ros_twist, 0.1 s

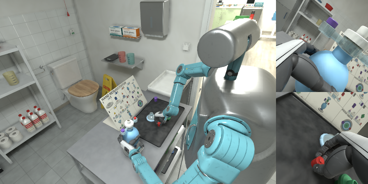R 363 -274 29, 0 0 -100, 90 -44 0, 15, tips 15 32 124, 24 61 126, 6 62 125. L 484 -5 155, 18 -97 -18, -98 -18 0, 96, tips 16 13 123, 21 -97 125, 5 -101 125. Base. Camera 147 556 936, 34 -75 -57, -93 -37 -7

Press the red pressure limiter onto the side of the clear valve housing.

right_twist: {linear: {x: 0.000, y: 0.000, z: 0.000}, angular: {x: 0.00, y: 0.00, z: 0.00}}
right_gripper: {position: 0.001}
right_thumb: {thumb_x: 0.000, thumb_y: 0.000, thumb_z: 0.000}
right_index: {index_x: 0.000, index_y: 0.000, index_z: 0.000}
right_middle: {middle_x: 0.005, middle_y: -0.006, middle_z: -0.009}
left_twist: {linear: {x: 0.000, y: 0.000, z: 0.000}, angular: {x: 0.00, y: 0.00, z: 0.00}}
left_gripper: {position: 0.083}
left_thumb: {thumb_x: 0.000, thumb_y: 0.000, thumb_z: 0.000}
left_index: {index_x: 0.000, index_y: 0.000, index_z: 0.000}
left_middle: {middle_x: 0.000, middle_y: 0.000, middle_z: 0.000}
cmd_vel: {linear: {x: 0.000, y: 0.000}, angular: {z: 0.00}}
